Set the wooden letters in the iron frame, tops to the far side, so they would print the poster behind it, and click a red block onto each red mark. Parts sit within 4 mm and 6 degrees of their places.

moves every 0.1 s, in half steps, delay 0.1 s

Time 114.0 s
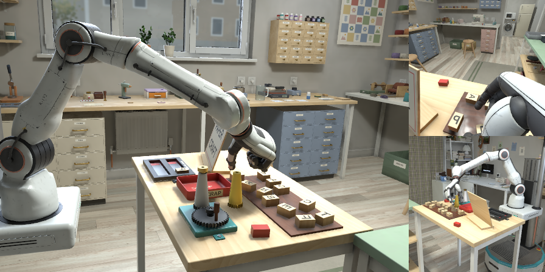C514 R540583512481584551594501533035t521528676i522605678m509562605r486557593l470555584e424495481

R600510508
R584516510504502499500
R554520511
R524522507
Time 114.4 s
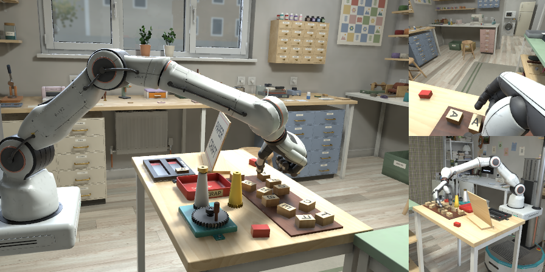C514 R560586513480582553594502533035t521528676i522605678m509562605r486557593l470555584e443511479

R507510505501504496500
hold
hold
hold
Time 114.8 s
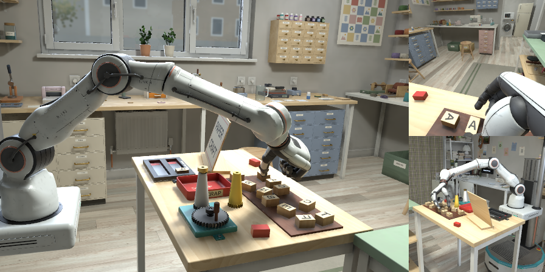C514 R563589514482582554595500532035t521528676i522605678m509562605r486557593l470555584e445513479

hold
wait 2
R496496501
hold
hold
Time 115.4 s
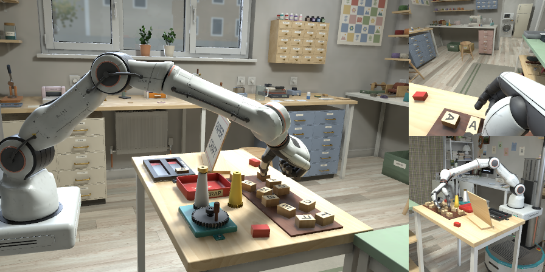C514 R562588514482582554595500532035t521528676i522605678m509562605r486557593l470555584e445513479

hold
R500510502
R502520502t500503500i500498500
R500528502m500499500
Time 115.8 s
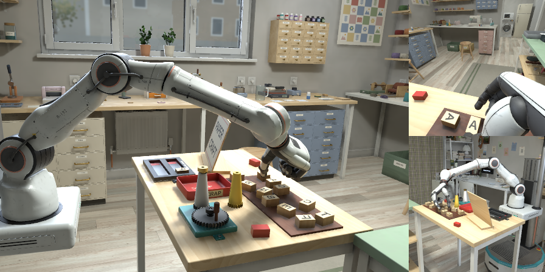C514 R563590514482582554595500532035t521528676i522605678m509562605r486557593l470555584e445513479

R498524500t501511499i501490499m500499498r500500498l501501498
R498518500t500502500i500497500m499500501r500500501l501500500
R498510500t501509499i501492499m500500499r500500499l500500499
R498506500t499496501i499503501m500500502r500500501l500500501
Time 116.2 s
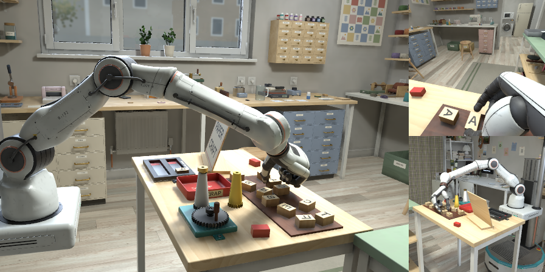C514 R563595514482582554595500532024t522535676i522599678m509562605r486557593l470555584e447515479

Rt500499501i499500501m500500501l500500501
R498500500t500502500i500498500m500500501
Rt501516497i501484497m500500496r500500497l500500497
Rt500502500i500497500m500501500r500500501l501500500
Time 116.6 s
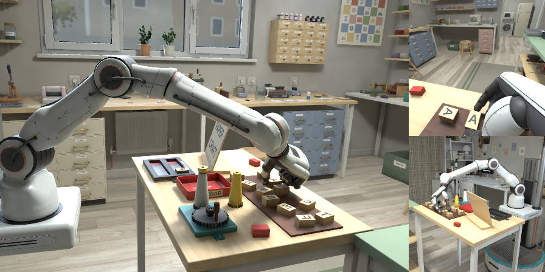C514 R563596514482582554595500532022t522536677i522598678m509561605r486557593l470555584e447515479

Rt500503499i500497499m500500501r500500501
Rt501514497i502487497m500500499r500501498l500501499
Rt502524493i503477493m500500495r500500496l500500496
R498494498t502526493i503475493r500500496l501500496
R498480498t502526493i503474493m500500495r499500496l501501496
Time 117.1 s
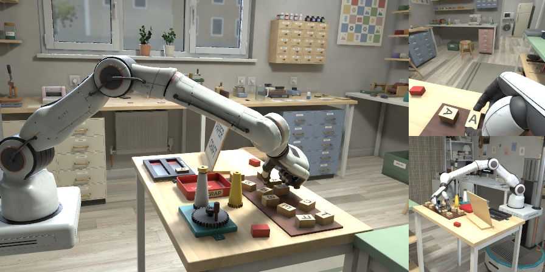C514 R563596514482582554595500532019t522538676i522596678m509562602r486558591l470556582e447515479

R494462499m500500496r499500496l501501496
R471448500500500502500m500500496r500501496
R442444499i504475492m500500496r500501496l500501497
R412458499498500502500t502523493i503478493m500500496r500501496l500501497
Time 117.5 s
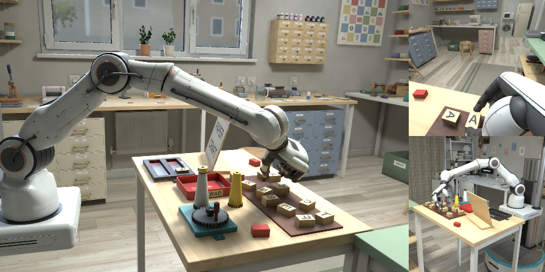C514 R560589514481582554595501532011t522544675i522590677m509562596r486557586l470557577e444511479

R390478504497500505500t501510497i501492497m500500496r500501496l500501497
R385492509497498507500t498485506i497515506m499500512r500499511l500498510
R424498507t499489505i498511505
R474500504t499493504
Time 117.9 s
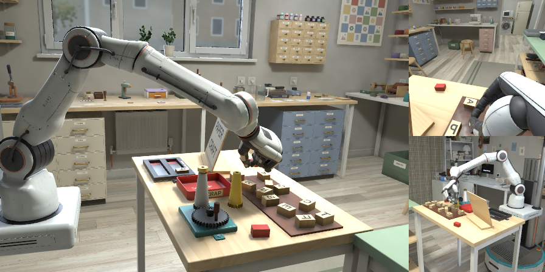C514 R539584515481582553595503531000t523557673i524577674m509561595r486558584l470557576e426496481

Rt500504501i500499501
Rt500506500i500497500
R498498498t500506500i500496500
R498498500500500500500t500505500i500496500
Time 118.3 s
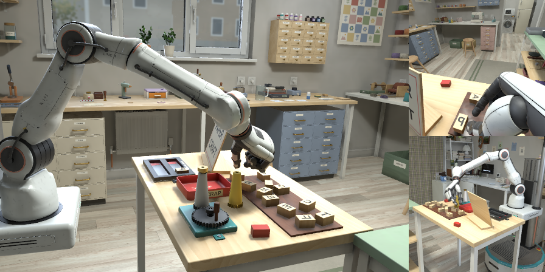C514 R536584516479582553595504532000t522552677i522585678m509562605r486557594l469556585e424495482

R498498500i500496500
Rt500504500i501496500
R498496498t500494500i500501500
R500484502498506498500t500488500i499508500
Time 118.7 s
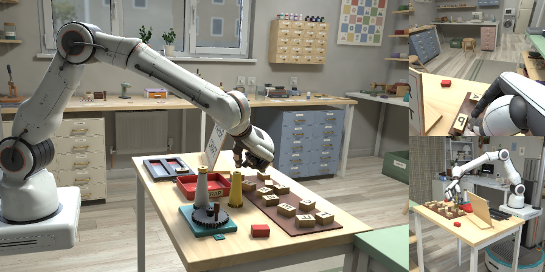C514 R536584516479582553595504532000t522557677i523580678m509562605r486557594l469556585e424495482

R503470505495514497500t499483500i498513500
R507468511489528496500t500482500i499517500
R510474516483540496500t500482500i499518500
R510484518483542496500t500487500
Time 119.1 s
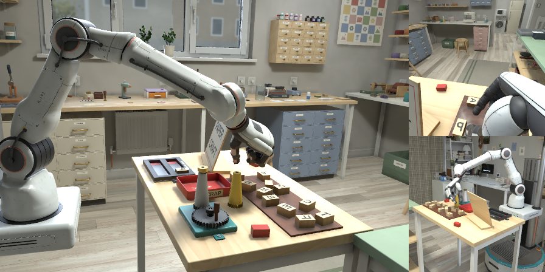C514 R537579517486584552598504521015t521541677i522592678m509562606r486557594l469556585e418492484

R512490516485538497500
R511494514485532499500i500502500
R509496512487528499500
R507496511489524498500
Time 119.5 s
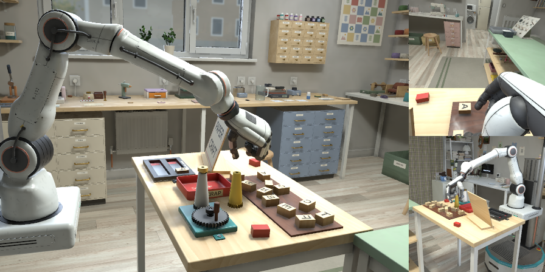C514 R541578520500590544600504492034t521528677i522605678m509562606r486557594l469556585e409488488

R507498511490522500500
R507498511490522500500
R508498508488522501500
R508498508488522503500
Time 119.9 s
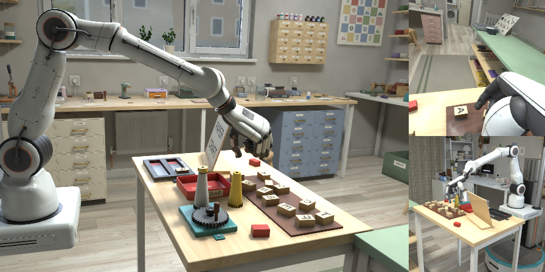C514 R543577522508592537597503474034t521528677i522605678m509562606r486557594l469556585e407488491

R509498512488526503500
R511498514488532503500
R514498515485538505500
R518498518483542508500
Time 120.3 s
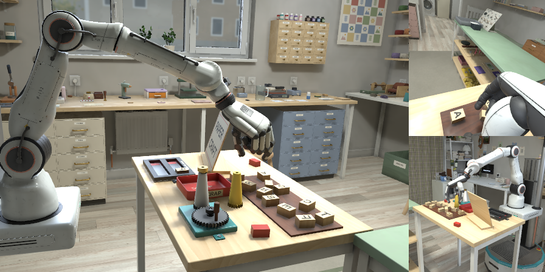C514 R546577524512595528589502455034t521528677i522605678m509562606r486557594l469556585e409488495

R523498521482548510500
R525500521482550512500
R523502519485548514500
R521506520487544513500
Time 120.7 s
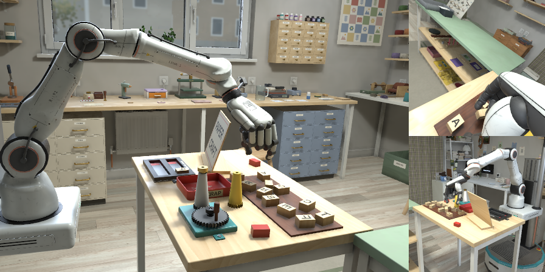C514 R551577527512598513569501428034t521528677i522605678m509562606r486557594l469556585e421495504

R518512518489542515500
R516526515491538514500
R515540513493534514500
R510546510494524512500
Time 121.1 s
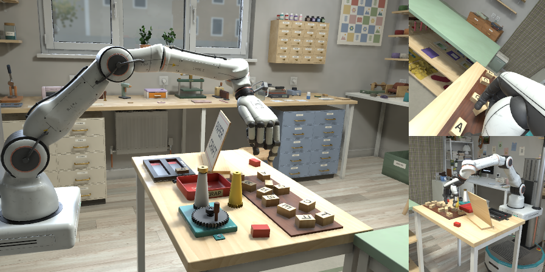C514 R555579530505600502543500410034t521528677i522605678m509562605r486557594l469556585e438511515

R503546505497512507500
R498530500500504502500
R498510498
hold
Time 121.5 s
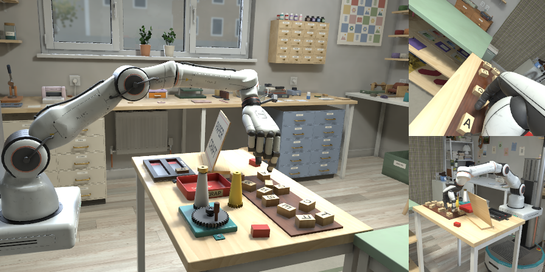C514 R557588532501600499532499405034t521528677i522605678m509562605r486557594l469556585e446523519

hold
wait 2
R497500497
hold
R499498496
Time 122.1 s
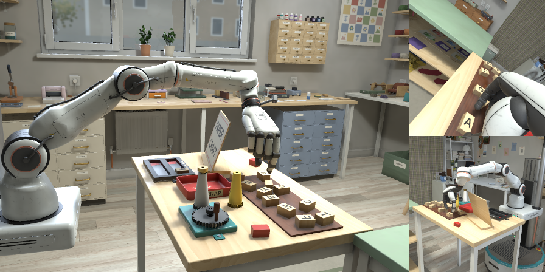C514 R556589531500600500532500405034t521528677i522605678m509562605r486557594l469556585e446523519

hold
hold
R498500498
R498508498
R500518498t500504500i499498500
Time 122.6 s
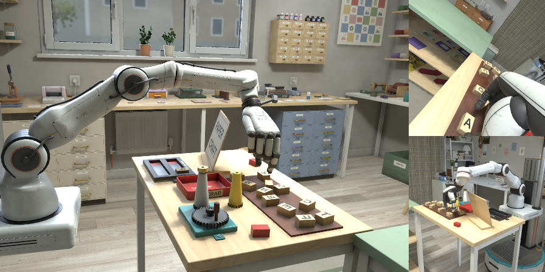C514 R557589531500600500532500405034t521528677i522605678m509562605r486557594l469556585e446523519

R500524498t501505500i500497500r500500499l501500499
R498524498t501513498i501489498m500500497r500500497l501500497
R498516498t500502500i500498500m501500500r499500500l501500500
R500508500t499498500m500500501r500500501l500500501
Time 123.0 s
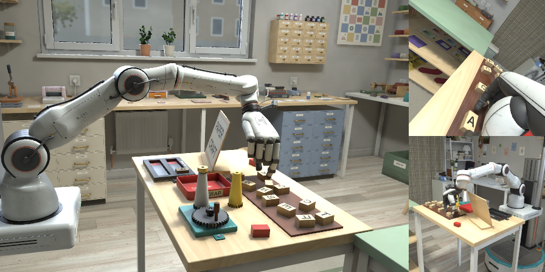C514 R557594531500600500532500405026t522534676i522601678m509562605r486557593l470556584e447523519

Rt499494501
R500502500t500501500i500498500
R500500498t500505500i499495500
R497500497
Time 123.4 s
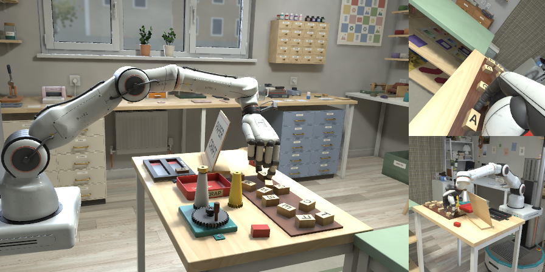C514 R557595531501600500532500405028t521532677i522601678m509562605r486557594l470556585e447524519

Rt500504500i500495500
Rt500499500i500498500
Rt501509498i502490498m500500498r500500498l500500498
Rt502519495i503481495m500500495r500500496l501500496
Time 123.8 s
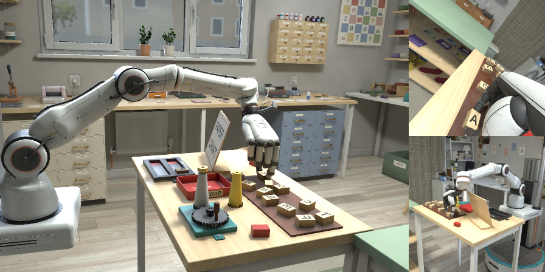C514 R557595531501600500532500405022t521536677i521598678m509562605r486557594l470556585e447524519

R498494498t502527492i503474492r500500496
R498480498m500500495r500500496l501501496
R498462498500498500500t502526493i503474492m500500496r500500496l501501496
R490438494500496502500m500500496r500500496
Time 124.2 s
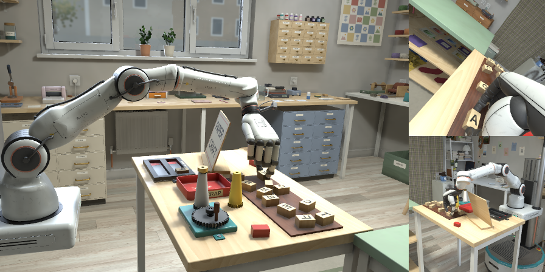C514 R557594531500600500532500405019t521539676i521596678m509562600r486557589l470556580e447523519

R483420487500490502500m500500496r499501496l500501497
R469428478502482500500m500500496r499501496l500501497
R455448471502476500500m500500496r500501496l500501497
R443462466502470502500m500500496r500501497l500501497
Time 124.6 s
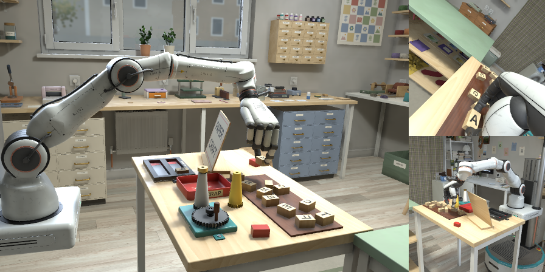C514 R553580529500600500539500408019t521539676i521596678m509562594r486557584l470558576e441514516

R436472463502464502500
R428478463502460502500m500502498r499502498l500501498
R421486467503456503500
R415492468503452503500
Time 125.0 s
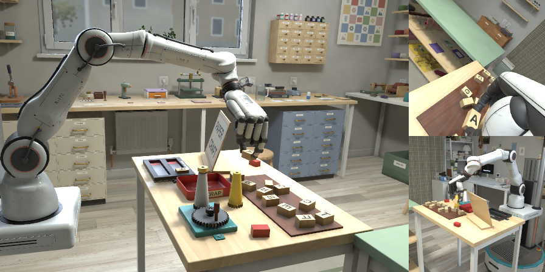C514 R540574522499600502562502421019t521539676i521596678m509562590r486559581l469559573e421495506

R409498477503448503500m500501499r500502499
R401498489503442503500
R400496510503440505500
R404496528503440505500
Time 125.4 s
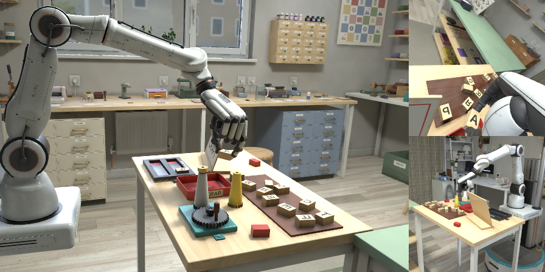C514 R520573518496600502588505452020t521539676i521596678m509564589r486561580l469559572e396485494

R406500548503438505500
R410502563504438507500
R416512574502440508500
R425522576501446506500
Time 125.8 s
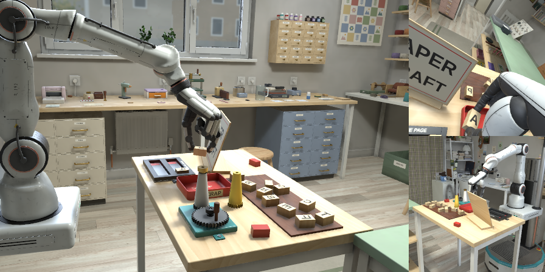C514 R500573528492600500600508496020t521539676i521596678m509564589r486561580l469559572e378483488

R438540569501456506500
R455554553503468505500
R473556533503480505500
R489544515
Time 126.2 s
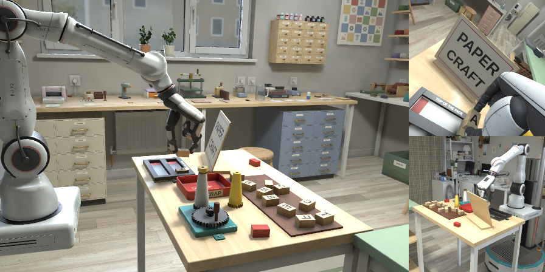C514 R486581542490599496595510529020t521539676i521596678m509564589r486561580l469559572e375483486

R497526505503498503500
hold
hold
hold
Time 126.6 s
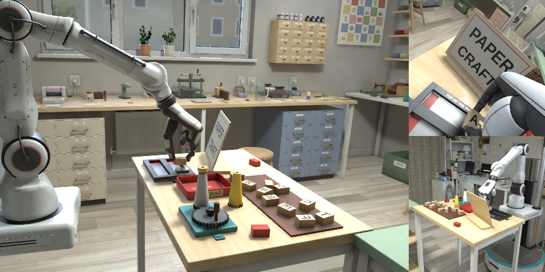C514 R485588544489599497594512533020t521539676i521596678m509564589r486561580l469559572e377483487

hold
hold
R500500500
hold
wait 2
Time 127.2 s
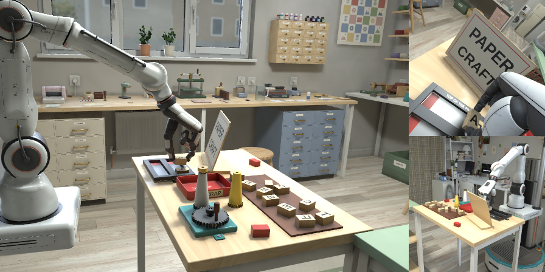C514 R485588544488599497594512533020t521539676i521596678m509564589r486561580l469559572e377483487

hold
R500502498500500498500
R500506498
R498510498
R498510498
R498508498500498498500
